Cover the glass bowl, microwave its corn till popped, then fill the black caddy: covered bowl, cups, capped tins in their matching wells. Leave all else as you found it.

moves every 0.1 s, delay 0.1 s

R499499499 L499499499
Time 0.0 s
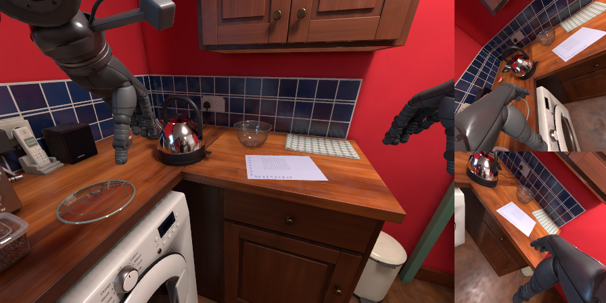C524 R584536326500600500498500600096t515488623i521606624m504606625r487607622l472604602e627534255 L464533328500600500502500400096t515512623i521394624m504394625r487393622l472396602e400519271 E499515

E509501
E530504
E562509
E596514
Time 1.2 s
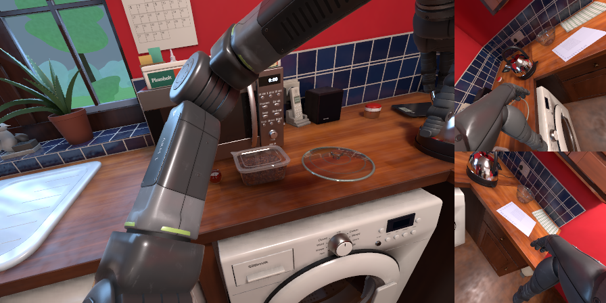C528 R627535198500600500589500545096t515488623i521606624m504606625r487607622l472604602e582533128 L576532306500600500411500454096t515512623i521394624m504394625r487393622l472396602e497517338 E563524

hold
hold
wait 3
E499500
E491500
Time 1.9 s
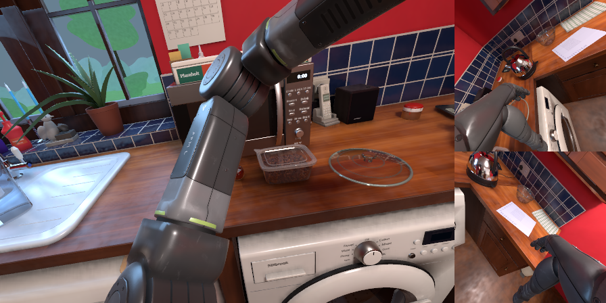C528 R625535192500600500591500541096t515488623i521606624m504606625r487607622l472604602e577533124 L579532303500600500409500459096t515512623i521394624m504394625r487393622l472396602e502518339 E566524

E474500
E450499
E423499
E396499
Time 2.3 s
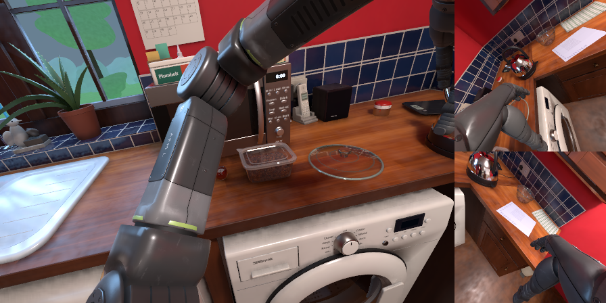C529 R630535213500600500583500556096t515488623i521606624m504606625r487607622l472604602e593533138 L566531315500600500417500444096t515512623i521394624m504394625r487393622l472396602e483517337 E556524

E371499
E351499
E335498
E325498
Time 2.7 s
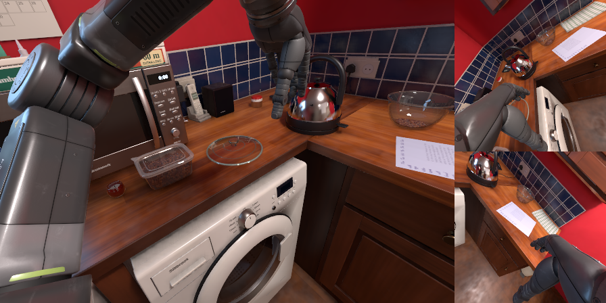C532 R617533286500600500538500592096t515488623i521606624m504606625r487607622l472604602e628531203 L507530335500600500462500408096t515512623i521394624m504394625r487393622l472396602e426516309 E523524

E320498
E321498
E327499
E337499
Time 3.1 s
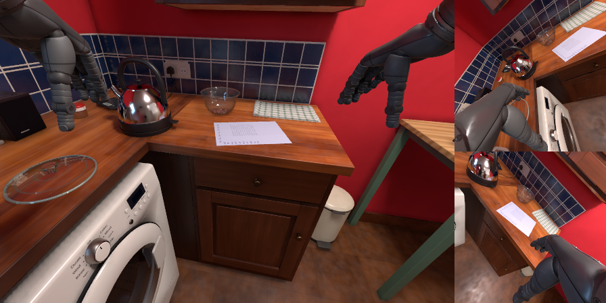C532 R547533348500600500465500594096t515488623i521606624m504606625r487607622l472604602e611531295 L433530310500600500535500406096t515512623i521394624m504394625r487393622l472396602e391515235 E480523

E352499
E372499
E397499
E424499
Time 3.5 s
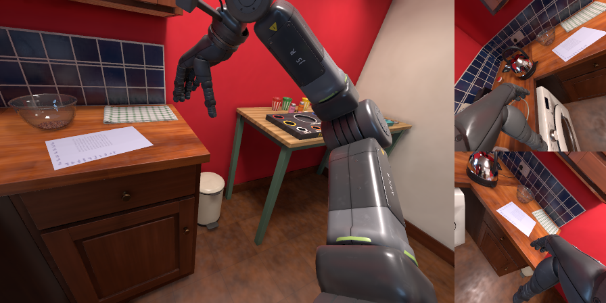C528 R474534353500600500420500560096t515488623i521606624m504606625r487607622l472604602e556532344 L399531259500600500580500441096t515512623i521394624m504394625r487393622l472396602e405517174 E446523

E454499
hold
hold
hold
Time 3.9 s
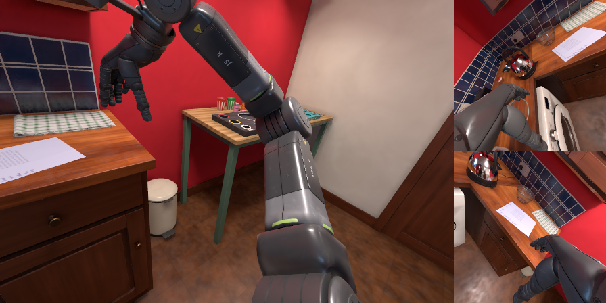C527 R454535347500600500411500546096t515488623i521606624m504606625r487607622l472604602e537533351 L395531242500600500589500454096t515512623i521394624m504394625r487393622l472396602e415517159 E437523

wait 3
R501498498
R502494498e497500501 L502495498e496502503
R503486498e494497502 L503487498e493502507
R503478498501500501500e493491501 L503478497501500501500e493497509
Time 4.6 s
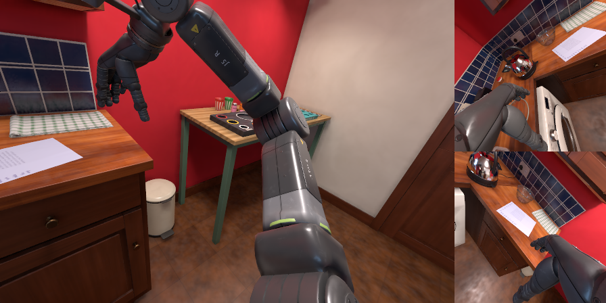C527 R454534347500600500411500546096t515488623i521606624m504606625r487607622l472604602e535534351 L395531242500600500589500454096t515512623i521394624m504394625r487393622l472396602e413519160 E437523

R502472497e493485499 L502473497e495493510
R501471498e491482498 L501471498e497490512
R500474499e492482498 L500474499e498489511
R499476499e495481498 L500476499e499487509
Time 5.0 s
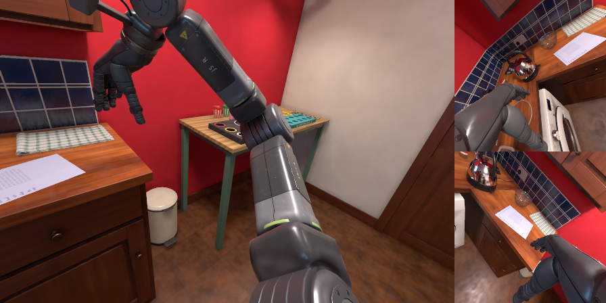C526 R448533349499600500411499546096t515488623i521606624m504606625r487607622l472604602e526537354 L390530244499600501589501455096t515512623i521394624m504394625r487393622l472396602e406525167 E437523

R499477499e497480498 L500478499e500486507
R500478499e498481498 L500479499e500487507
R500478499500500500500e497482498 L499479499e500488509
R499480499e495484498 L499481499e499491510
